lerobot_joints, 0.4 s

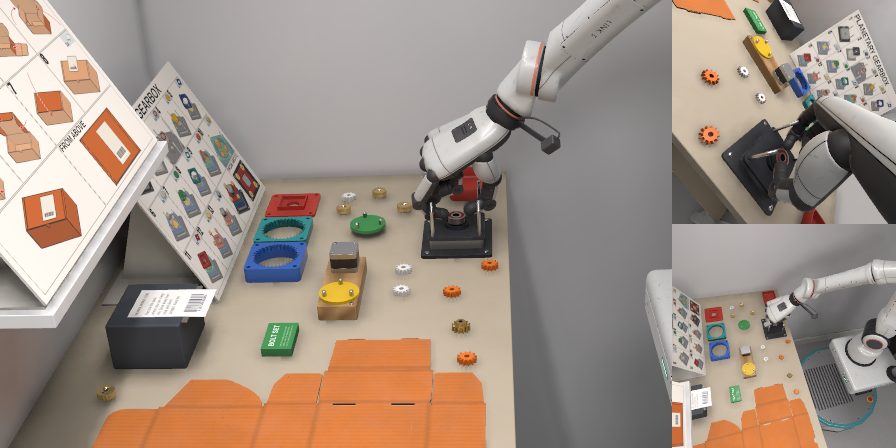R joints 40 -2 134 55 28 -120, 476 -247 843, 7 -27 -96, 97 25 0, 12, tips 24 42 155, 25 88 157, 9 64 89, -14 60 79, -31 60 72. Torso joints 405. Base. Camera 423 1433 1677, 13 -89 -44, -99 -11 -9
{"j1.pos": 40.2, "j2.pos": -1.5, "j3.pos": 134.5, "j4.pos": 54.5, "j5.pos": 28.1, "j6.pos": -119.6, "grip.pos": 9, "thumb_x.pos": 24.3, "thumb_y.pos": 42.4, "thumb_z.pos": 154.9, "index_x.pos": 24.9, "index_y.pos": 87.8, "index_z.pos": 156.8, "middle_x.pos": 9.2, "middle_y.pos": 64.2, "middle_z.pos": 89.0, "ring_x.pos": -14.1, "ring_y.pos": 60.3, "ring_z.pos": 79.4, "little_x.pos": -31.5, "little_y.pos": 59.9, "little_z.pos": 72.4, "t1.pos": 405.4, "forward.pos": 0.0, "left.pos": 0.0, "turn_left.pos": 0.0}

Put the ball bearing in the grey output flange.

{"j1.pos": 40.7, "j2.pos": 0.1, "j3.pos": 133.5, "j4.pos": 53.2, "j5.pos": 29.5, "j6.pos": -118.9, "grip.pos": 0, "thumb_x.pos": 25.3, "thumb_y.pos": 47.7, "thumb_z.pos": 152.9, "index_x.pos": 25.8, "index_y.pos": 82.6, "index_z.pos": 154.9, "middle_x.pos": 9.2, "middle_y.pos": 64.2, "middle_z.pos": 88.9, "ring_x.pos": -14.2, "ring_y.pos": 60.6, "ring_z.pos": 79.1, "little_x.pos": -31.0, "little_y.pos": 59.9, "little_z.pos": 72.4, "t1.pos": 405.3, "forward.pos": 0.0, "left.pos": 0.0, "turn_left.pos": 0.0}
